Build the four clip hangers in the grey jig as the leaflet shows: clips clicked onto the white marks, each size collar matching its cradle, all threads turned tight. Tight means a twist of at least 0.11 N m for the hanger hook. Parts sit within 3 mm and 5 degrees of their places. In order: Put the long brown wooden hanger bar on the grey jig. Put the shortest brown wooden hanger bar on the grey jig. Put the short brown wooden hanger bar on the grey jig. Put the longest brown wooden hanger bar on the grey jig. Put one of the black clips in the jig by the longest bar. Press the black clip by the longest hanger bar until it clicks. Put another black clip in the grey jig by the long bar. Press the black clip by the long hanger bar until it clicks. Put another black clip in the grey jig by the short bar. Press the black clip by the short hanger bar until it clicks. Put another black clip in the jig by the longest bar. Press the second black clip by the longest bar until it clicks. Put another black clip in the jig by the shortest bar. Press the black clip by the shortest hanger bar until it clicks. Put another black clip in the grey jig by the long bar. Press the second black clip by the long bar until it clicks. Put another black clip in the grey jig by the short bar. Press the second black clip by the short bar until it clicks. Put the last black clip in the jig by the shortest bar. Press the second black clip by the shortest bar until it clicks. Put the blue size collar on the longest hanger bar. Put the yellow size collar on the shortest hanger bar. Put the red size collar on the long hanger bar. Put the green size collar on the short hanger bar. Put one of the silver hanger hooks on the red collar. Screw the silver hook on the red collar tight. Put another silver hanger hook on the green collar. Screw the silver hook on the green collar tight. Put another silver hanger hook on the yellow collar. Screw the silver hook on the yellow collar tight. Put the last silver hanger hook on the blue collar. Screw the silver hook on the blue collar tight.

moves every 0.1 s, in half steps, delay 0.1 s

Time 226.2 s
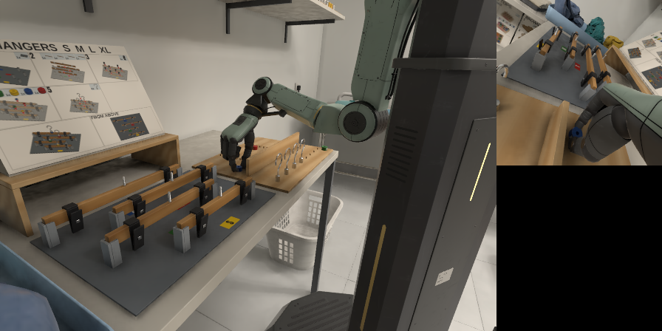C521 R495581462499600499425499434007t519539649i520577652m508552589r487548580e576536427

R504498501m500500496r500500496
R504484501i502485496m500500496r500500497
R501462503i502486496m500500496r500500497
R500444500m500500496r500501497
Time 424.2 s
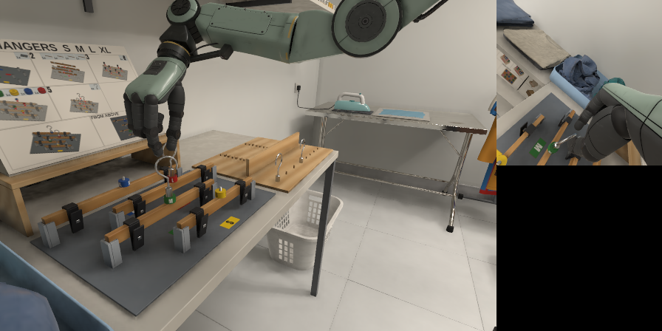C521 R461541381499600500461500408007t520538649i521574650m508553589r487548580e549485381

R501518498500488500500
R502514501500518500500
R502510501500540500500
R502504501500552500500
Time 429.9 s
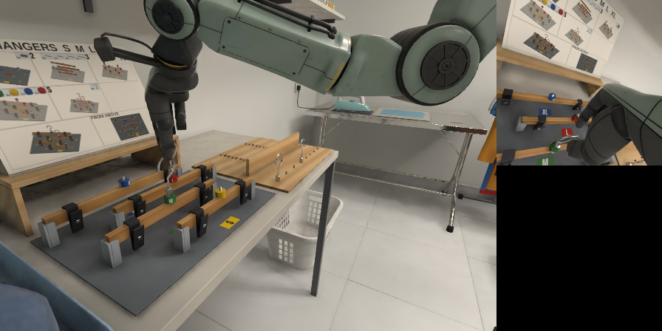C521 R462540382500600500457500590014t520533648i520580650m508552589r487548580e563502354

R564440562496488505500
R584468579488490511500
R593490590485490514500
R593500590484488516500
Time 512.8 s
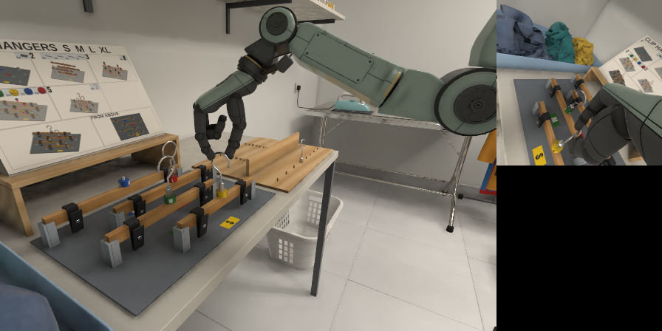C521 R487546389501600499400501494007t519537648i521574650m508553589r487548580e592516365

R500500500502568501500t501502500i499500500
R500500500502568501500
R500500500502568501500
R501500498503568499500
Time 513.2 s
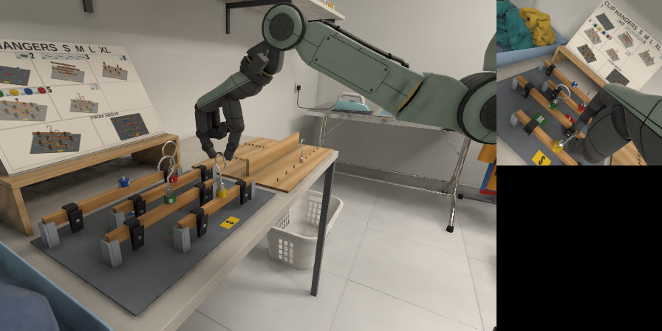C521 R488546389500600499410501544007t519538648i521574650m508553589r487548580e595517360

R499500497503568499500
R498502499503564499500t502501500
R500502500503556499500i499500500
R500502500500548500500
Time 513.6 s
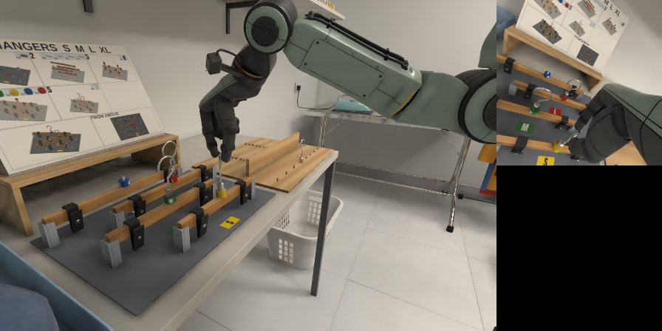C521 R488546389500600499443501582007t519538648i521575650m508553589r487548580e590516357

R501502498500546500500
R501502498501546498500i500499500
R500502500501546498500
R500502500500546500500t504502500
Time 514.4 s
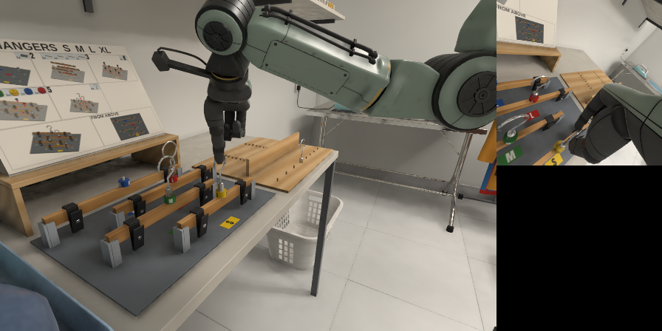C521 R488546389493600500507500600008t518537649i521575651m508553589r487548580e577511354

R504504499501514511500t506503500
Rt507504500
Ri500498499
Rt508504499
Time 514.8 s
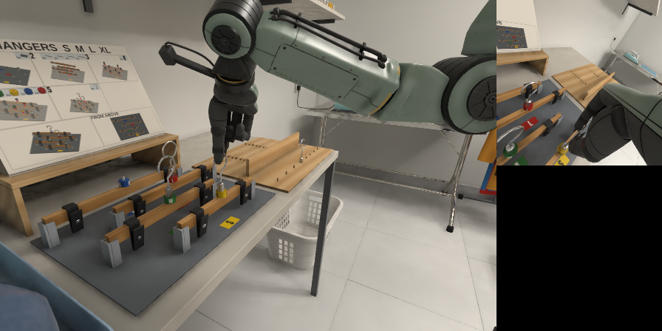C521 R488546389483598503519501598008t517537649i521575651m508553589r487548580e580512354

R500500500500500500500
hold
Rt508505499
hold
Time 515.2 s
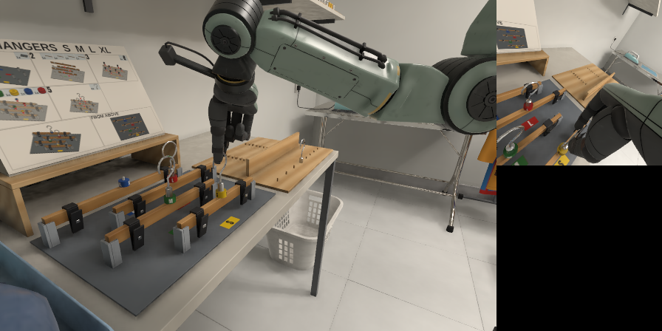C521 R488546389483598503519501598008t518537649i521575650m508553589r487548580e580512354

Ri500497499
R497502501499492491500t508501499i499501499
R494504500497476476500t508499499i499503499
R493502502498462472500t507498499i498504500
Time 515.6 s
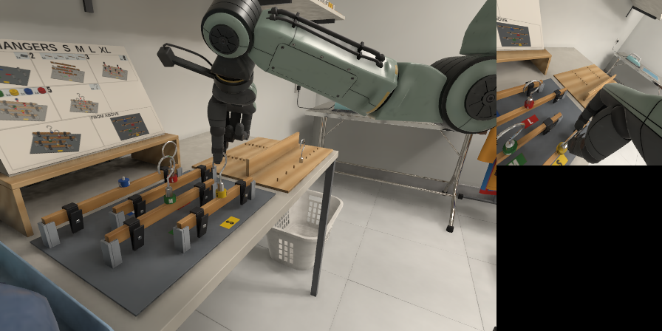C521 R488546389488599501513500599008t520537649i521576650m508553589r487548580e579511354

R495502503500454481500t505498499
R497500501501448492500t501498500i498503500
R503500499500446500500t496498501i499501500
R503498499499460502500t494498501i500501500
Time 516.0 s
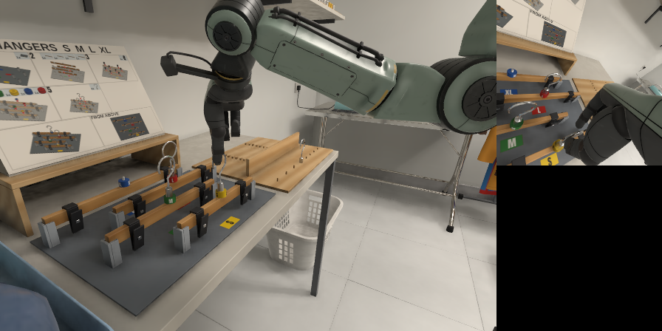C521 R487547389501600500481501598012t526535648i520579650m508553589r487548580e580512355

hold
Rt497500500i500499500
hold
hold
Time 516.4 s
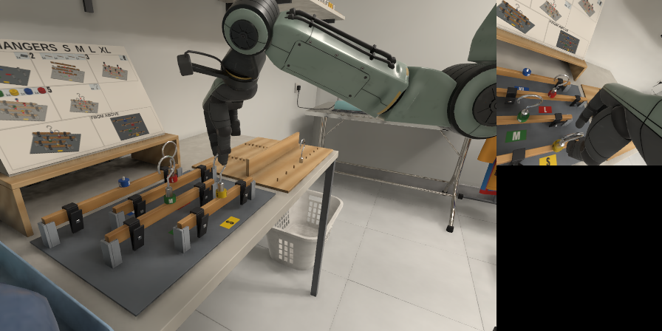C521 R488547389501600499464501593014t520533649i520579650m508553589r487548580e585514356

R502482501500492500500
R502454501502482501500
R520448517501472503500
R545460544499462502500
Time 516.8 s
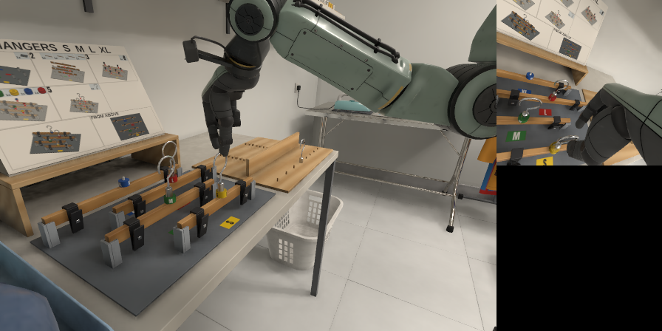C521 R488540389500600500456500590014t520533649i520579650m508553589r487548579e585514356

R567478566500456500500
R577490575500456500500
R577498575500460500500
R574500572500462500500
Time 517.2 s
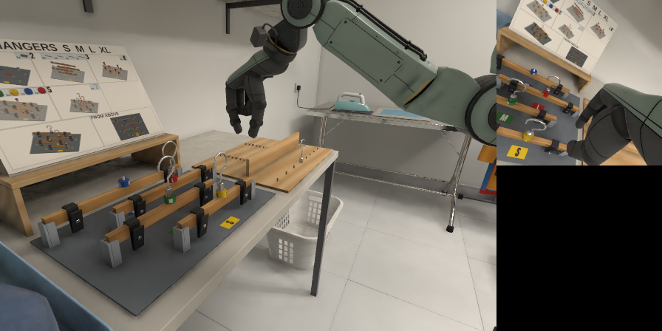C521 R503536403500600500429500571014t520533649i520579650m508553589r487548580e598518360

R570502569500464500500
R569502568500464500500
R565500565501466498500
R554500553501472498500
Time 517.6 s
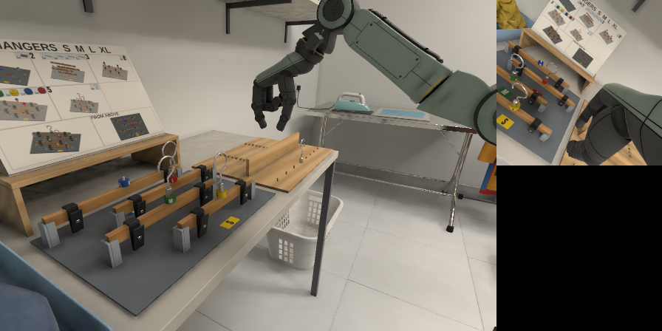C521 R519536418499600500412499548014t520533649i520579650m508553589r487548580e608519362

R537500537502482501500
R517500518502492501500
R505500504501498498500
hold
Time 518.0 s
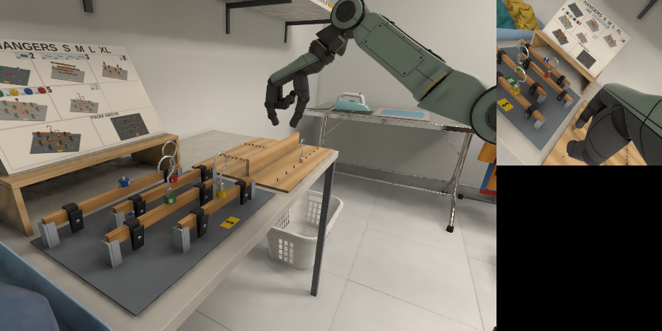C521 R525536425499600500407499537014t519533649i520579650m508553589r487548580e610519364

hold
B502500500
B509500500
B521500500
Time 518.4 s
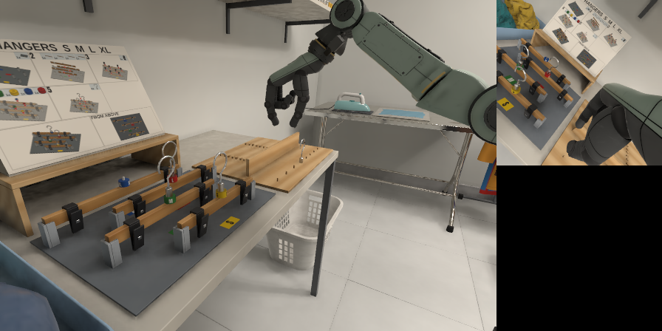C521 R525536425499600500407499537014t519533649i520579650m508553589r487548580e609519365

R495504503 B533500500
B543500500
B550500501
B553500501
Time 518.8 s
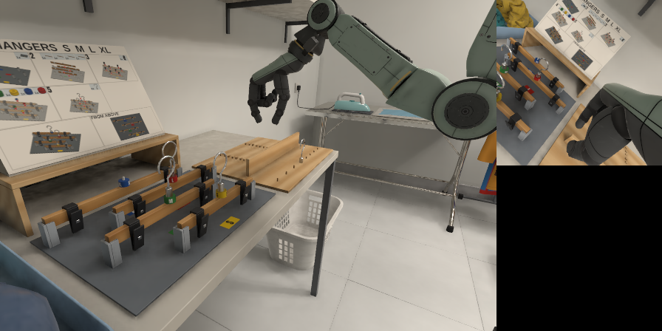C521 R512536435499600500407499538014t519533649i520579650m508553589r487548580e599519373

B552500500
B548500500
B541500500
B530500500
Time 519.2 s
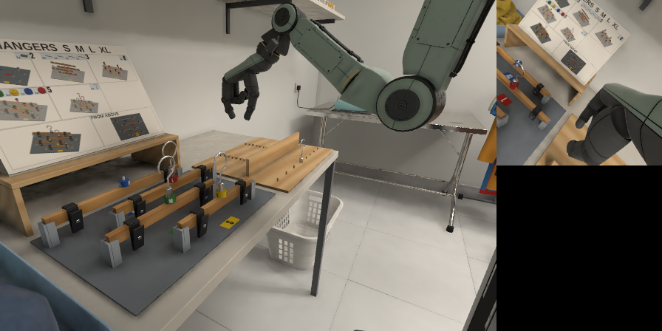C521 R494536448500600500407500538014t519533649i520579650m508553589r487548580e580519386

B517500500
hold
hold
hold
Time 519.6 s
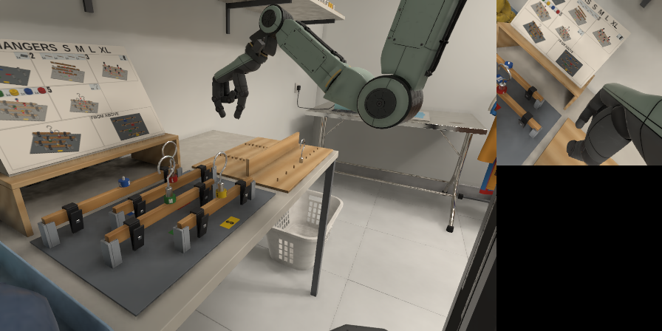C521 R489536452500600500407500537014t519533649i520579650m508553589r487548580e573519392

hold
hold
R524482516497502501500
R555464530497504503500
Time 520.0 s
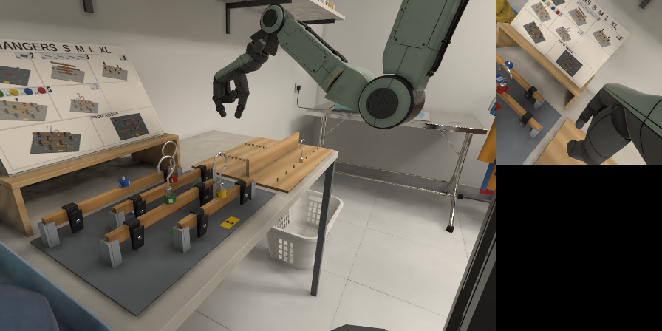C521 R489536452500600500407499538014t519533649i520579650m508553589r487548580e574519391

R575468541493508508500
R585482548486514512500
R588494553481518513500
R588500553481518513500
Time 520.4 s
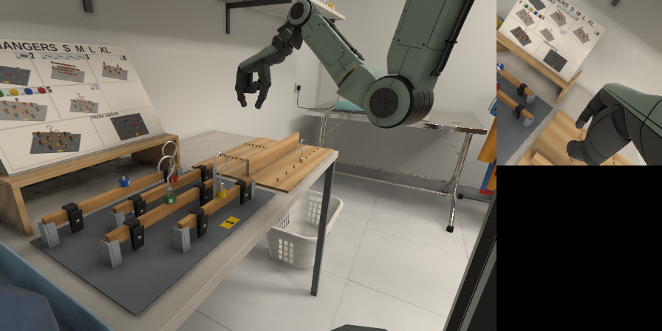C521 R507530461491599493411495545014t520533649i520579650m508553589r487548580e577519393

R589502551481520513500
R592500553479520514500
R594500555477520514500
R599508559475520511500
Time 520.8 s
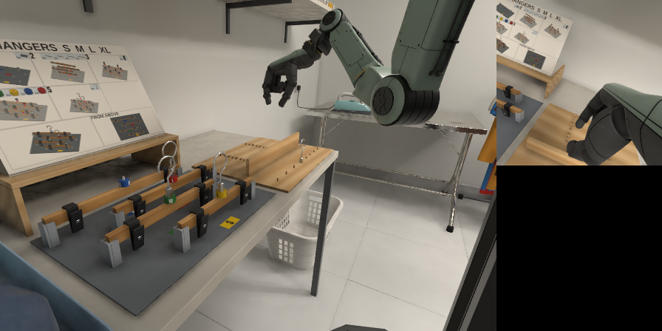C521 R524530471480596482418494557014t520533649i520579650m508553589r487548580e581519395

R604518563474520510500
R597542558476518509500
R581572549483514507500
R561598534491508503500
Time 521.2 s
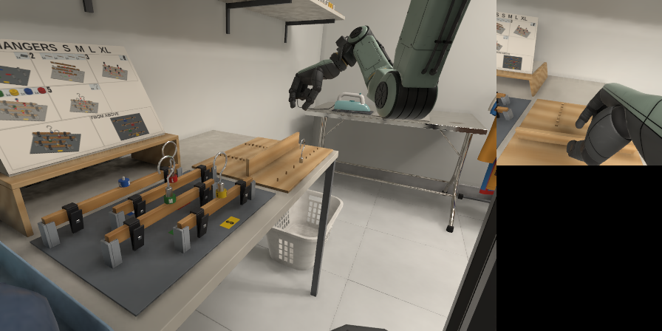C521 R547536484465588467429499570014t519533649i520579650m508553589r487548580e586518404

R539614521
R524610512
R513590506
R505558504
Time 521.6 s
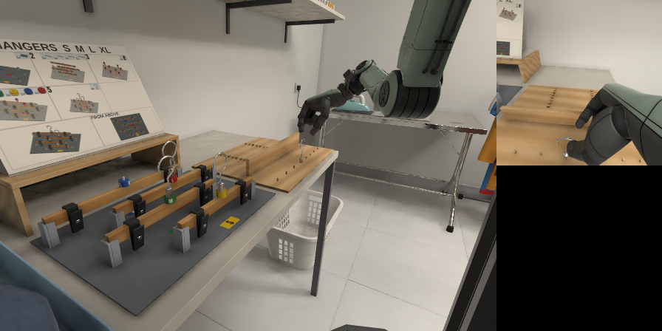C521 R555559489463586465430500572014t519533649i520579650m508553589r487548580e589517405

R502524501
hold
hold
hold
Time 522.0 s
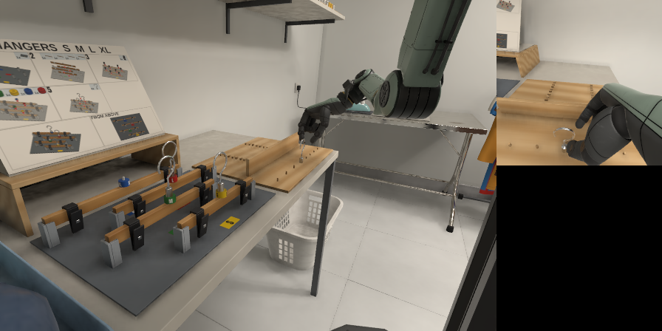C521 R556564489464587465430500572014t519533649i520579650m508553589r487548580e589517405

hold
R494522494498506499500
R489542488498512499500
R487546488500510500500
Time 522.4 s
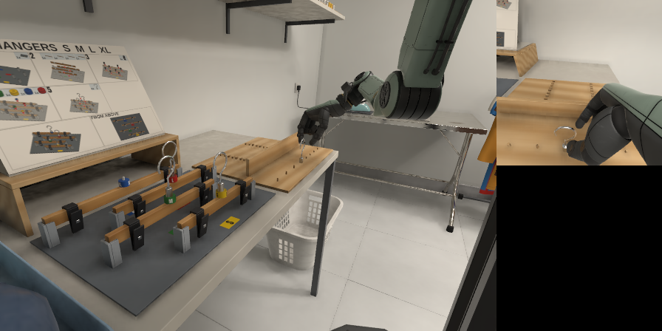C521 R555567488463586466433501574014t519533649i520579650m508553589r487548580e589518404

R488540490
R490538491
R490536493
R490536493
